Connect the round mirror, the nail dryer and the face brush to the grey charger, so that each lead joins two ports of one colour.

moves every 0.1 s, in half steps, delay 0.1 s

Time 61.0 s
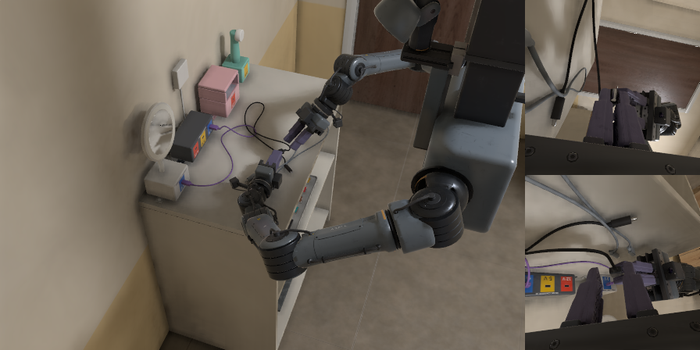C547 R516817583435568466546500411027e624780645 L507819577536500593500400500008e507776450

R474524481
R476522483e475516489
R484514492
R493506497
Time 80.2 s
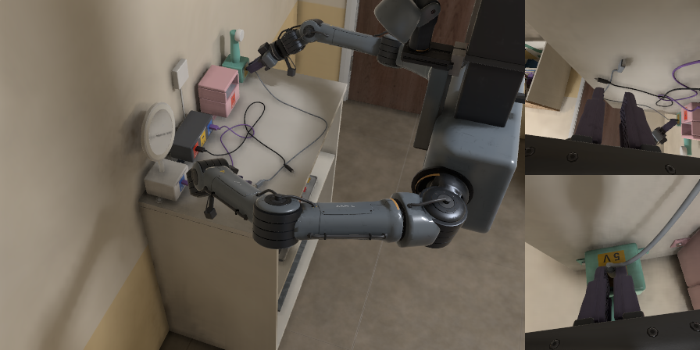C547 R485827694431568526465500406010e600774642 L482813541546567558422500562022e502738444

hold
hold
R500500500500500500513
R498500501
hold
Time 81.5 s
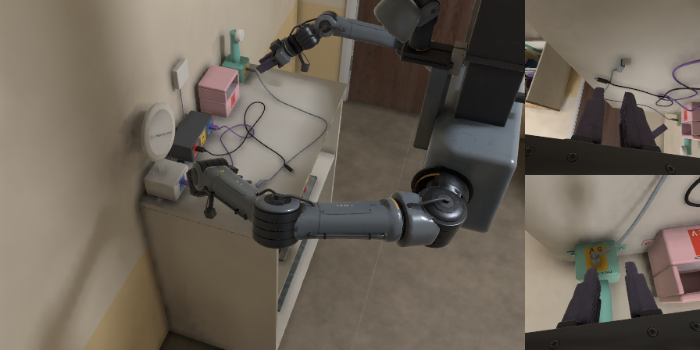C547 R495818683428567515480501402031e616770648 L482813541546567558422500562022e502738444

R506502437500460500500
R506502437499462498500
R506500437500462500500
R506502437500460500500
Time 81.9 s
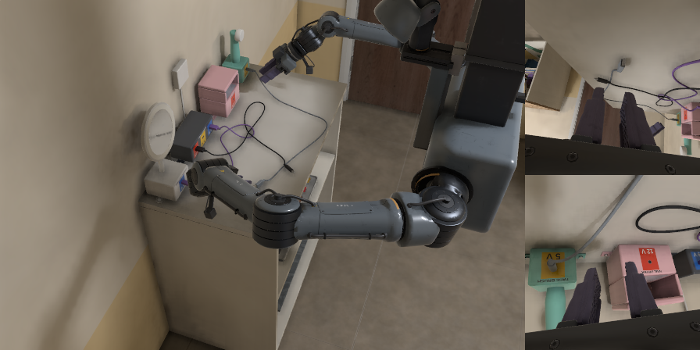C547 R496819669427568494509501400031e617770648 L482813541546567558422500562022e502738444

R509504437500462500500
R508502435500462500500
R508502435499462498500
R509502437499462498500
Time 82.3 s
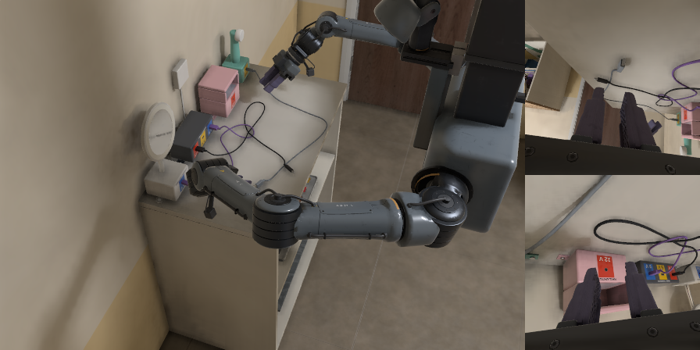C547 R498819654431567473538501407031e616769648 L482813541546567558422500562022e502738444

R510502439502462499500
R512502437502462499500
R512502437500462500500
R512502437499462498500
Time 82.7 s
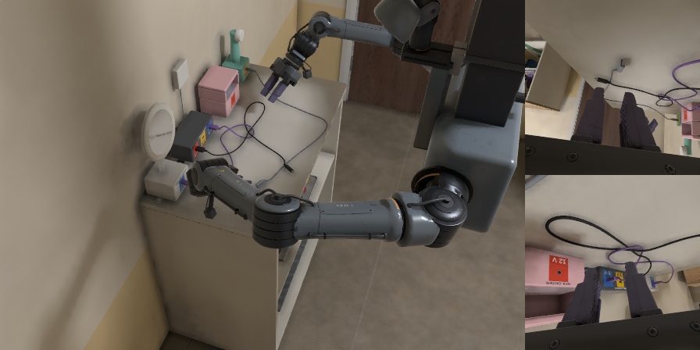C547 R500819641442568455562501422031e610768647 L482813541546567558422500562022e502738444

R510500439499462498500
R511500440500460500500e459482490
R513502439502460499500e461470491
R513502439502462499500e460466492
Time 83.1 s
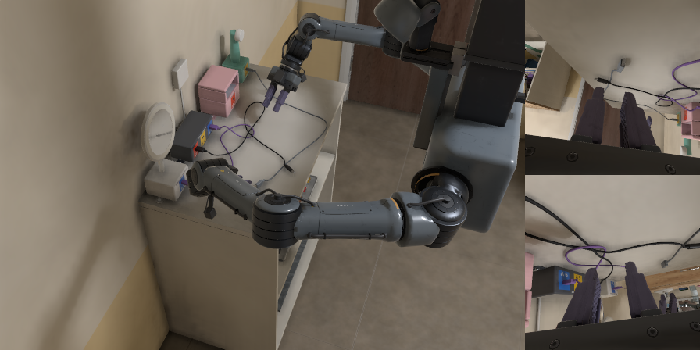C547 R502820627458568440583501444031e602766646 L482813541546567558422500562022e502738444

R511502440500462500500e457464489
R513502442500462500500e451468486
R513502442502462499500e452462480
R514502441500462497500e449458477
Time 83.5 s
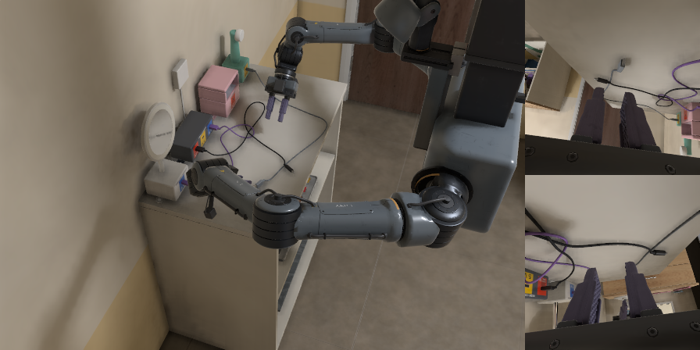C547 R505820614477569431595501470031e593759643 L482813541546567558422500562022e502738444

R515502442499462498500e450460474 Le500494503
R514502444500462500500e450462467
R514502444502462499500e444460464
R514502444502462499500e445464458
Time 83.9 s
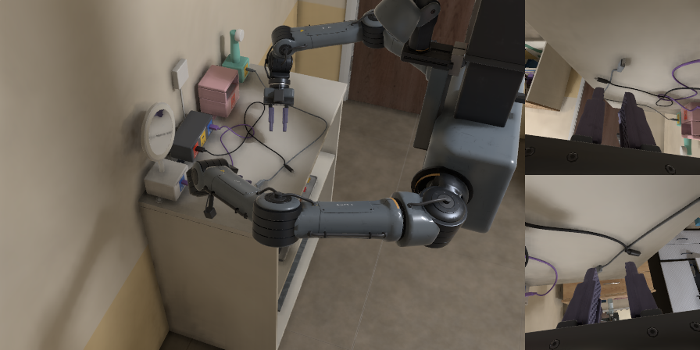C547 R508821601498569427600501498031e582750638 L482813541546567558422500562022e502737444

R513502446500464500500e451466456
R512502455500468500500e455472458
R510502463502474499500
R507500478502484499500
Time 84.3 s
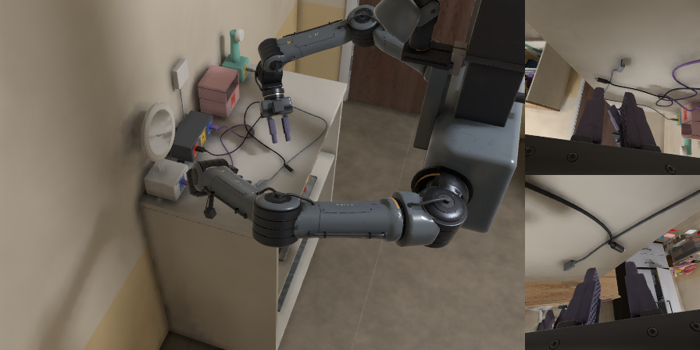C547 R511821590518569430597501525031e570743629 L482813541546567558422500562022e502737444

hold
R500500500
hold
R500504497
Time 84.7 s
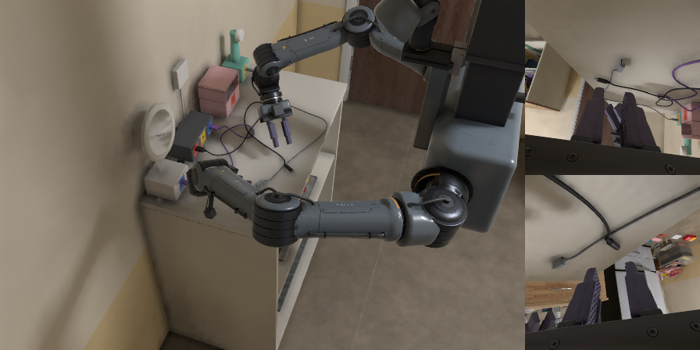C547 R512821587523569432595500532031e567741626 L482813541546567558422500562022e502737444

R507520483500504500500
R514536468498506501500
R516542464498506501500
R514538468500506500500
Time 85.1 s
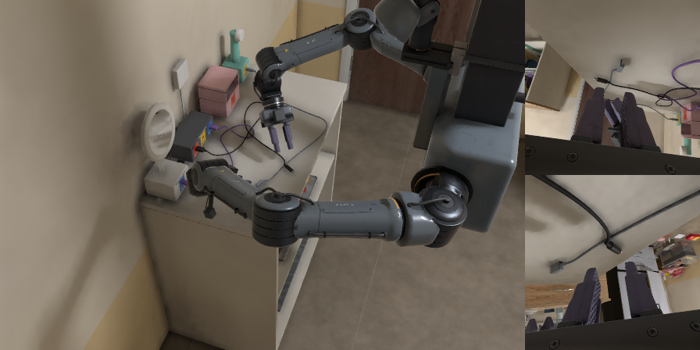C547 R513825583521569431595500530031e570745628 L482813541546567558422500562022e502737444

R508530477
R505522487500502500500
R502520489
R503520490
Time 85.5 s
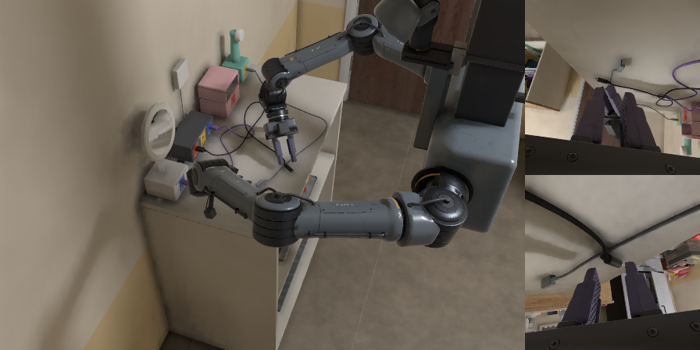C547 R515832578520569431596500527031e572751630 L482813541546567558422500562022e502737444

R503512493
hold
R500502500
R500502500500502500469
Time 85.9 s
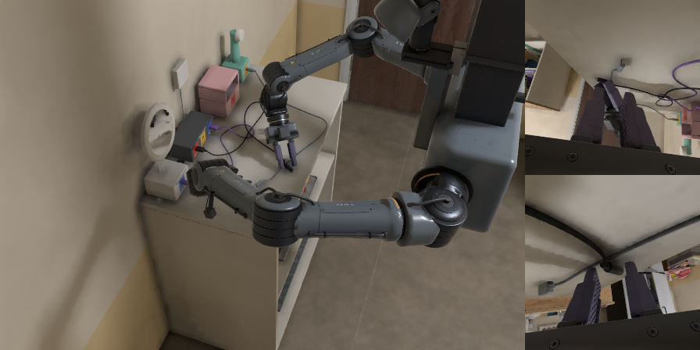C547 R516835576519569430596500527031e572753630 L482813541546567558422500562022e502737444

hold
R500502500500500500500
hold
hold
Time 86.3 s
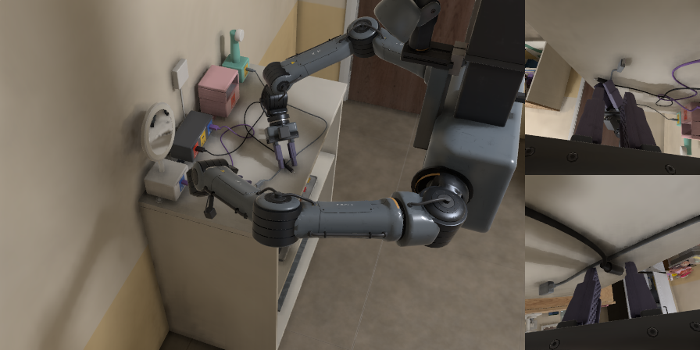C547 R516835576519569430596501527029e573753631 L482813541546567558422500562022e502737444

hold
hold
hold
R499474506500512497500
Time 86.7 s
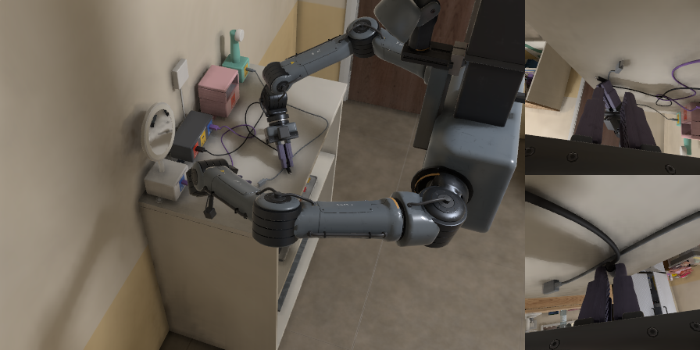C547 R515835576519569430596501527010e573753631 L482813541546567558422500562022e502737444

R495448511500524497500
R488442518500530500500
R485452523498534501500
R481468528498536501500
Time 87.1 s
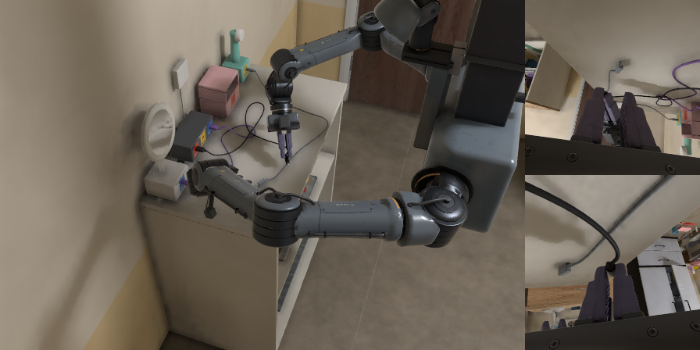C547 R514825579506569428600500509010e580752637 L482813541546567558422500562022e502737444

R478482535500536500500
R476492539500536500500
R476494539500538500500
R476496539500538500500
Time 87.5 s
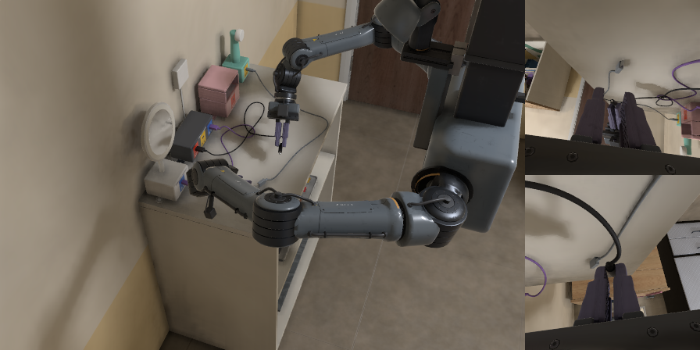C547 R509821587486569429598500481010e591754643 L482813541546567558422500562022e502737444

R476494539500538503500
R476494539500538503500e542504517
R477496541500538500500
R476494542500536500500
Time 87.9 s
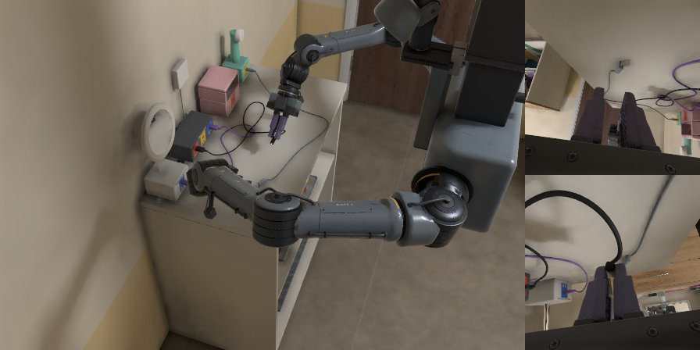C547 R504820596466569436588500453010e601756647 L482813541546567558422500562022e502737444

R476494542500536500500
R479494542500538500500
R479494542500538500500
R480496544500538500500
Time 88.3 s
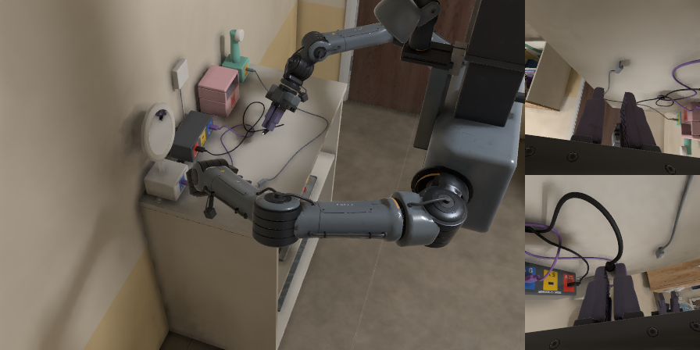C547 R499819605450569448572500430010e607757649 L482813541546567558422500562022e502737444

R477494543500536500500
R480494544500536500500
R480496544501538502500
R480496544501538502500
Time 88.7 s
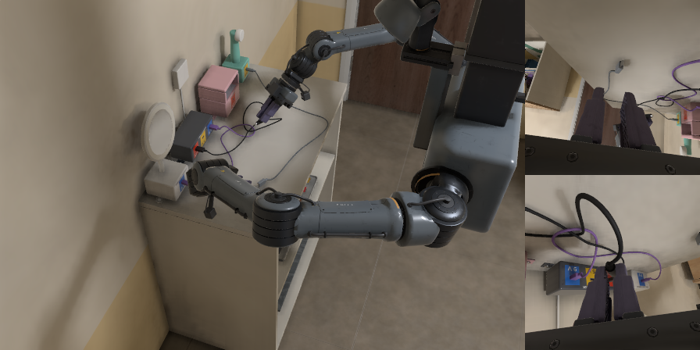C547 R494818615437569464549500413010e611758650 L482813541546567558422500562022e502737444

R480494544500538500500
R480494544500538500500e498492501
R481494543500536500500e496492501
R483494544500536500500
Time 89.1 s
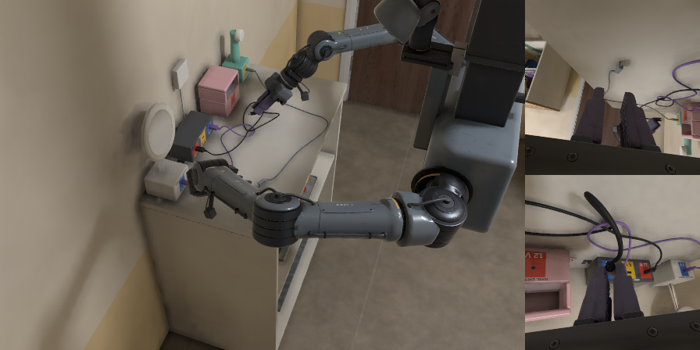C547 R490817624430569484522500403010e612758650 L482813541546567558422500562022e502737444

R483496544500538500500
R483496544500538500500
R483494544500538500500
R484494546500538500500
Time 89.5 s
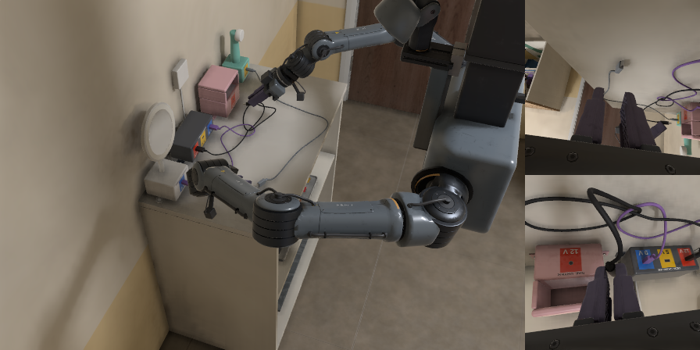C547 R486816634428569504494500400010e609758649 L482813541546567558422500562022e502737444

R484494543500536500500
R488496538502532499500
R490496531502526499500
R493498517501514502500
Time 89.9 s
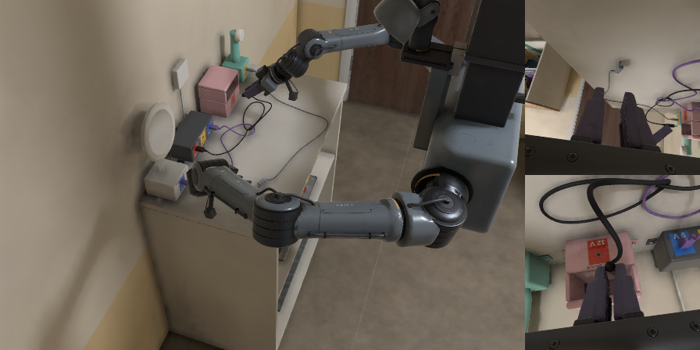C547 R483815643431569522469500405010e604759648 L482813541546567558422500562022e502737444

hold
hold
R502500499
R501504502
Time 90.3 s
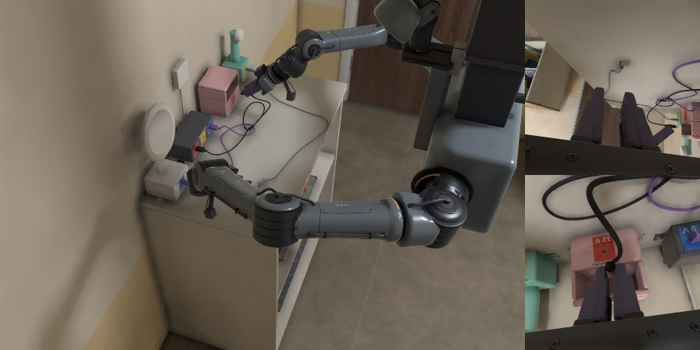C547 R482814645432569525465500406010e603759647 L482813541546567558422500562022e502737444

R498532511
R496558518
R490554517500500500500
R487536517e485506493
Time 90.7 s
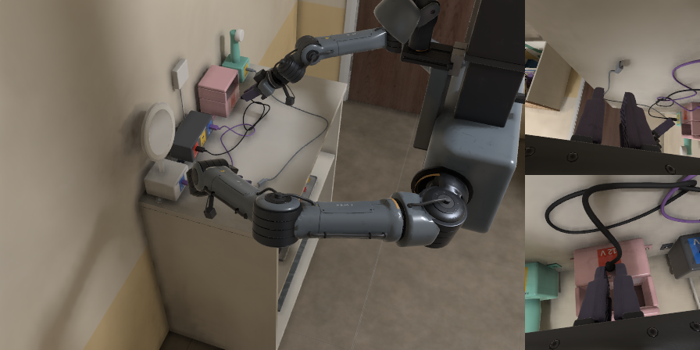C547 R482823647432569525465500406010e602762647 L482813541546567558422500562022e502737444

R483518514
R481508508
R488504504
hold
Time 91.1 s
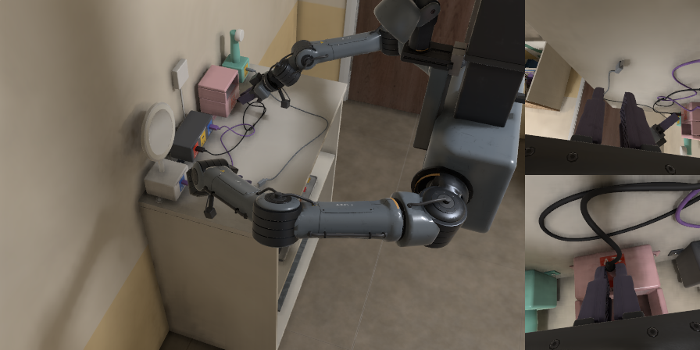C547 R478827650432569525465500406010e599763645 L482813541546567558422500562022e502737444

hold
R498498501
R494498502499502498500
R492498503
R491498504
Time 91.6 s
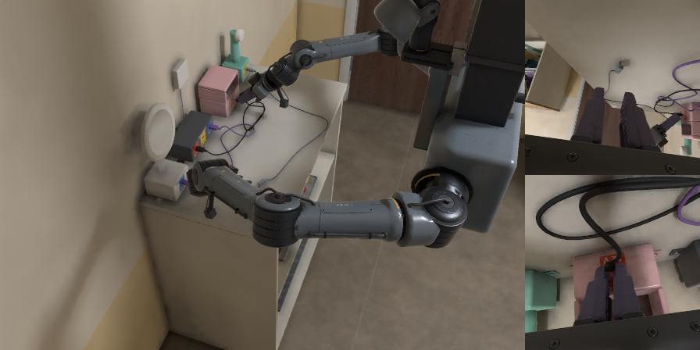C547 R477826650433569525465500406010e598763645 L482813541546567558422500562022e502737444

R491498504
R488496504
R488496504
hold
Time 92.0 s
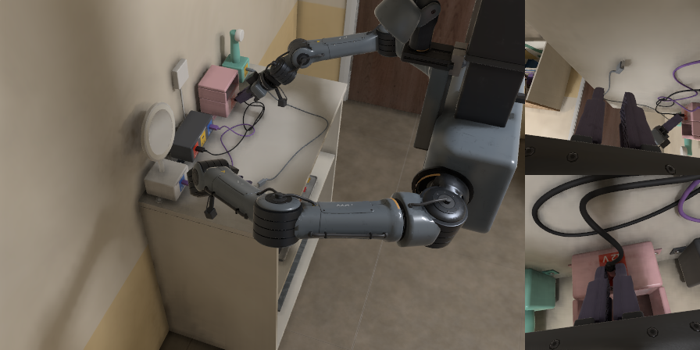C547 R476826651433570525465500407010e596763644 L483813541546567558422500562022e502737444

hold
R489496505
R485494506
R483492507
R481492508
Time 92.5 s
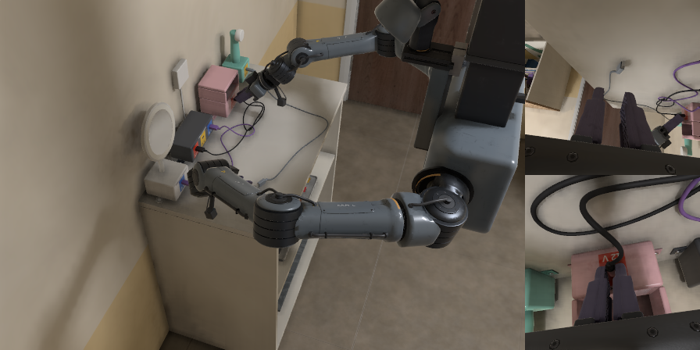C547 R476826651434571525465500406009e595763644 L483813541546567558422500562022e502737444

R479490508
R479492508
hold
hold
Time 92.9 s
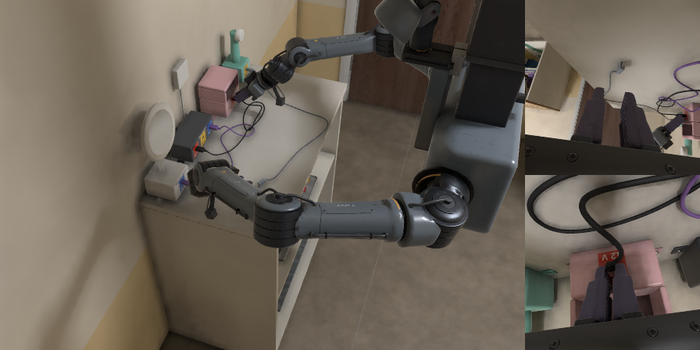C547 R475826651434571525465500406009e594763643 L483813541546567558422500562022e502737444

hold
R495496503
R504500499
R506502498
hold
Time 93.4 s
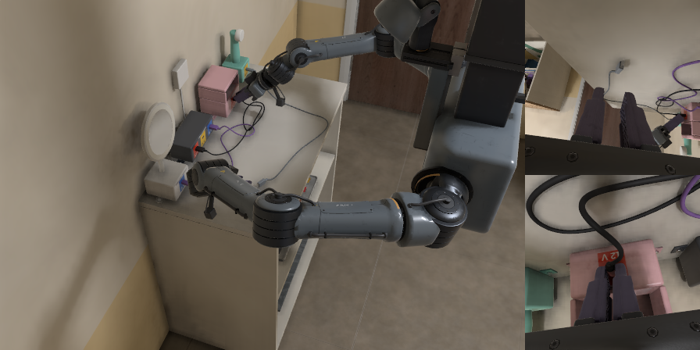C547 R475826651433570525464500407009e595764644 L482813541546567558422500562022e502737444

hold
R502502499499498498514 L503506508500502500500
R500500500 L505510514500506500500
L507514520502508499500
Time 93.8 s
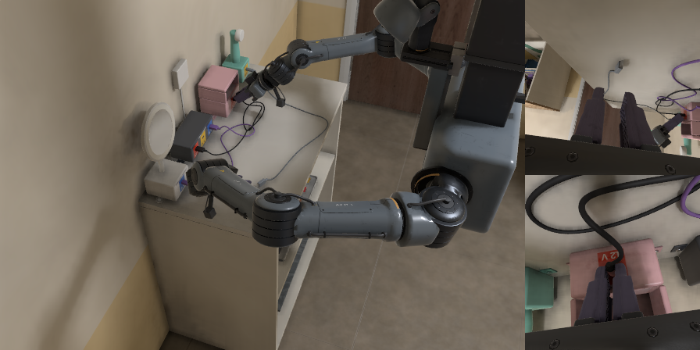C547 R475826651432569525465500406009e596764644 L482813542547567558422500562022e502737445

R504496499 L506518525500508500500
R521480492 L507520527500508500500
R540462484502500499505 L507520530500510500500
R549458465500492500500 L506520525500510500500
